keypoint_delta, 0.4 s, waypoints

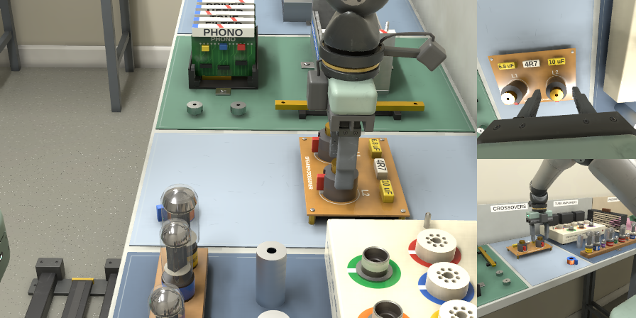R 123 470 751, 0 100 0, -2 0 -100, 60. Camera 531, 0 53 85, 100 0 0

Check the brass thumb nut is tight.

R453440495554494501554494501
